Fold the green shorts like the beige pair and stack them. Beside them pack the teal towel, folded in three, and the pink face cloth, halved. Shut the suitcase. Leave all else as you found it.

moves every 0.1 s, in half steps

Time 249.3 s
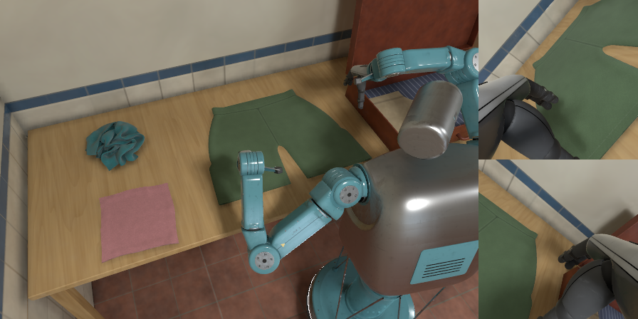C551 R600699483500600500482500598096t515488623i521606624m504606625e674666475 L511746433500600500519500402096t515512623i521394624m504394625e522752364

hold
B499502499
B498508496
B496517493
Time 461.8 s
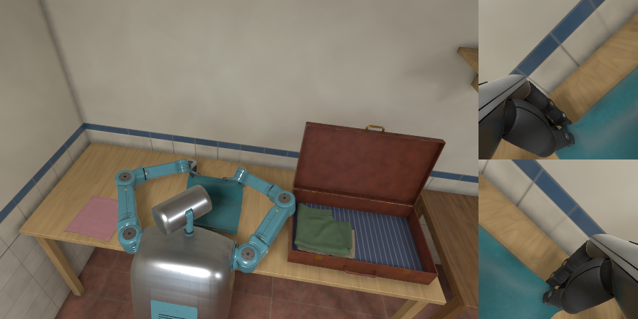C542 R515812555502599514513486598000t514535625i521550626m501551626e564760472 L447812565502599514486514402002t515466625i522449626m501449626e377765498

R496470462511500499500 L496470462511500499500
R495476464508500498500 L495476464509500500500
R495482469508500498500 L497482468508500498500
R498488474506500499500 L498486474506500499500
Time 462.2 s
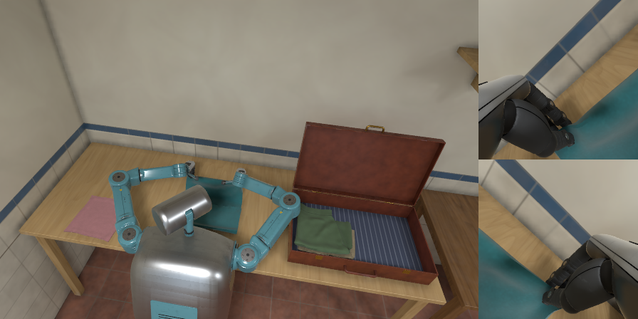C542 R514805546503597523513477596000t515536625i521550626m501550626e569758468 L446805557503597523487523404002t515466624i522449626m501449626e372763496

R499492480 L497492481
hold
R499498498500500500500 L499500498500500500500
hold
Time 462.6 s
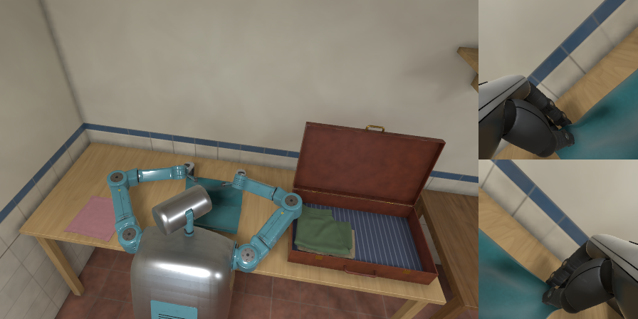C542 R514804544503597524513476596000t515536625i521550626m501550626e570757467 L445804554503597524487524404002t515466624i522449626m501449626e370763495

L500500500
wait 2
B497500500
B487500500
B472500500
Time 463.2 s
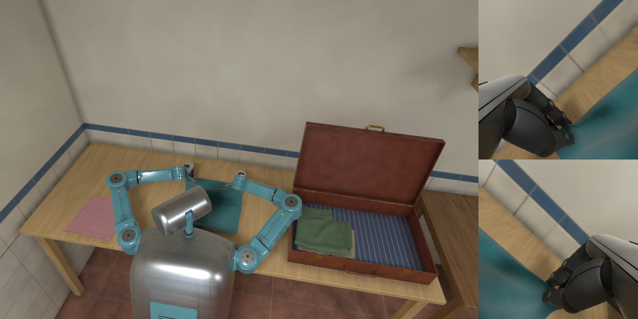C542 R514805541503597524513476596000t515536625i521550626m501550626e570757465 L445805551503597524487524404002t515466624i522449626m501449626e370763493

B458500501
B450500501
B448500501
R500502500 B454500500
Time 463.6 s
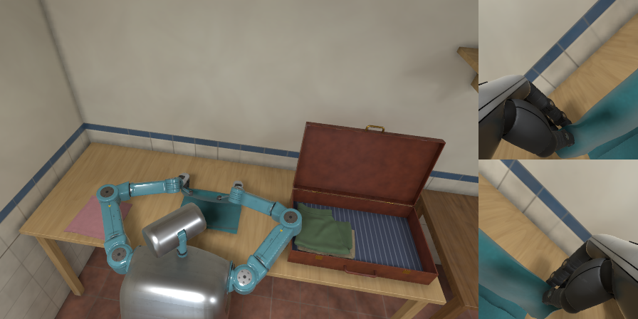C542 R510804519503597524513476596000t515536625i521550626m501550626e567757445 L441804529503597524487524404002t515466624i522449626m501449626e367762472

B465500500
B480500500
R500504504500500500500 L500504504500500500500
hold
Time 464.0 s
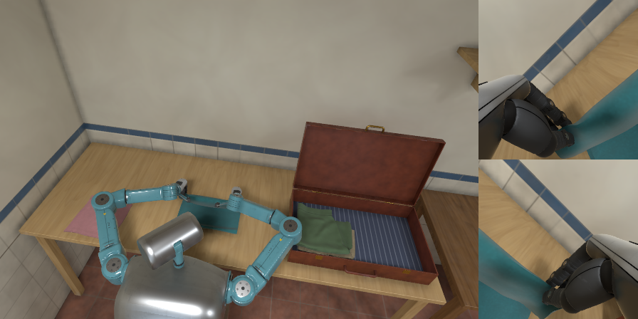C542 R509804511503597525513475596000t515536625i521550626m501550626e565757434 L440804521503597524487525404002t515466624i522449626m501449626e366763462

hold
hold
hold
hold
hold
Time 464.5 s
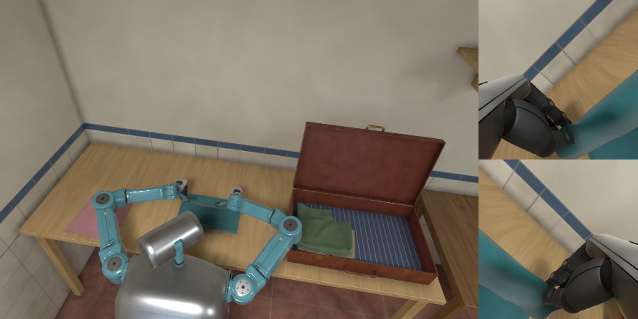C542 R509804512503597524513475596000t515536625i521550626m501550626e565757435 L440804522503597524487525404002t515466624i522449626m501449626e366763463

hold
R501500502 L501500502
R501500506 L501500506 B498500500
R502500512 L502500512 B495500500
R502498517 L502498517 B491500500
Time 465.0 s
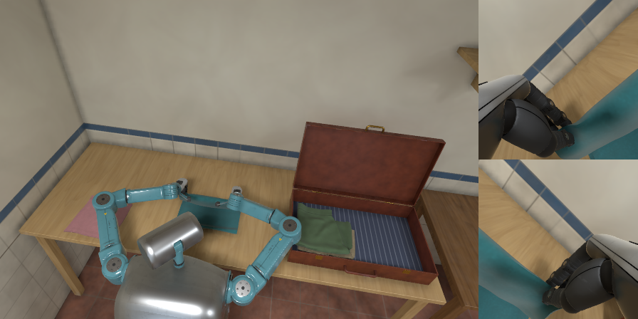C542 R509804512503597524513476596000t515536625i521550626m501550626e565757435 L440804522503597524487524404002t515466624i522449626m501449626e366763462

R502498521 L503498519 B489500500
R503500523 L503500523 B488501500
R503500528 L503502528 B487501500
R502500530 L504500529 B486500500
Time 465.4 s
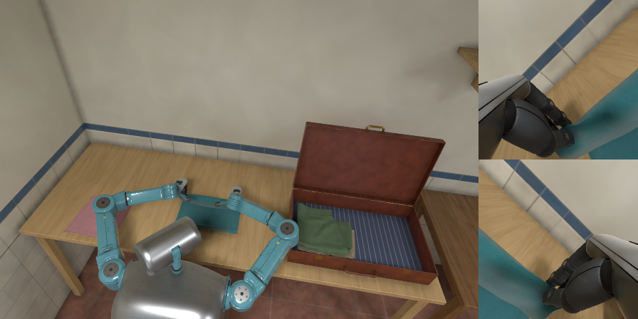C542 R509804512503597524513476596000t515536625i521550626m501550626e562758431 L440804522503597524487524404002t515466624i522449626m501449626e367763458

R504498529 L506498528 B485500500
R506500528 L504500529 B485500500
R503500528 L503500528 B486501500
R504500525 L504500525 B488501500
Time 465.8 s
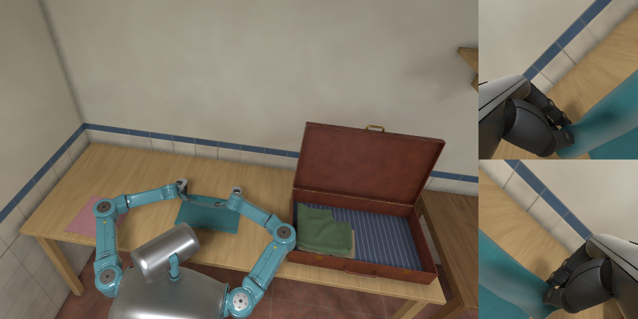C542 R509804512503597524513476596000t515536625i521550626m501550626e558759427 L440804522503597524487524404002t515466624i522449626m501449626e370764453

R503500523 L503500523 B490500500
R503500519 L503500519 B492500500
R503500514 L502500512 B494500500
L499500507 B496500500
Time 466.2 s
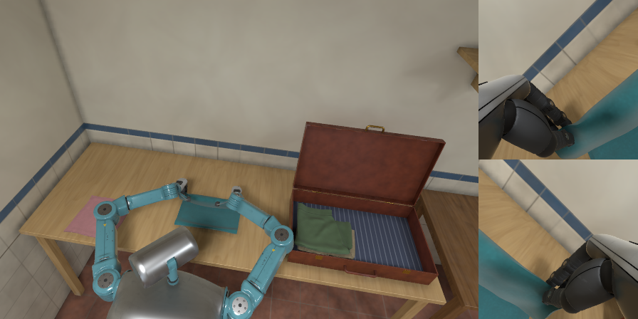C542 R509804512503597524513475596000t515536625i521550626m501550626e556759424 L440804522503597524487524404002t515466624i522449626m501449626e371765450

hold
hold
hold
hold
hold
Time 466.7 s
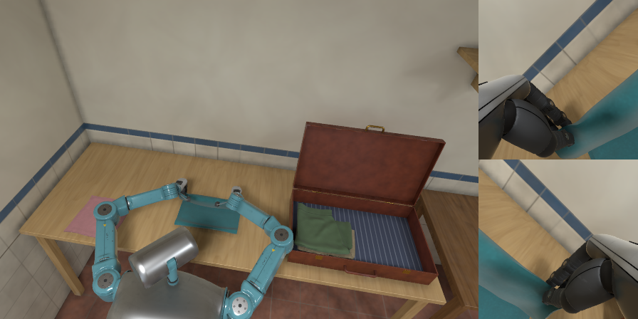C542 R509804512503597524513475596000t515536625i521550626m501550626e556759424 L440804522503597524487524404002t515466624i522449626m501449626e372765450

R499502494502500499500 L499502494502500499500
R501506488504500500500 L501506488504500500500
R501512481508500498500 L500512482509500500500
R501516477511500499500 L499516476511500499500
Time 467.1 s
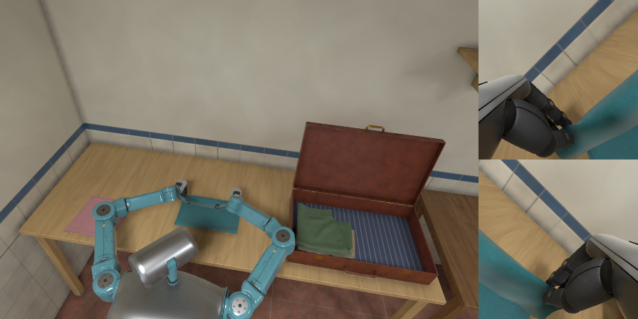C542 R509805510504596528513472595000t515536625i521550626m501550626e558760423 L440805520504596528487528405001t515466624i522449626m501449626e370766449

R498520471511500499500 L498520470512500498500
R498524467512500498500 L497522468512500498500
R497528468513500500500 L497528468512500498500
R498530470513500500500 L496530471512500498500
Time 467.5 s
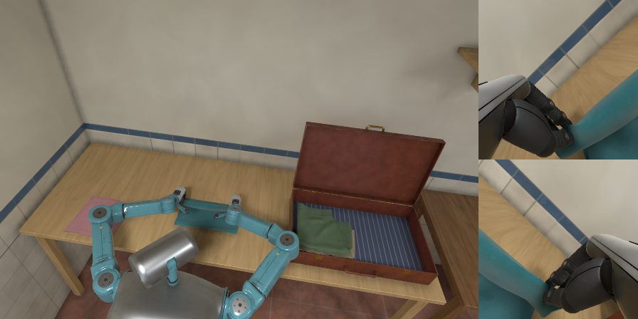C542 R508810504505593537512463592000t515536625i521550626m501550626e562764420 L439810514505593536488537408001t515466624i522449626m501449626e365770447

R497532472512500498500 L497532472512500498500
R497534472512500498500 L497532472513500500500e488520495
R496534475512500498500 L498534474512500498500
R492534477511500499500e501514502 L497534477512500498500
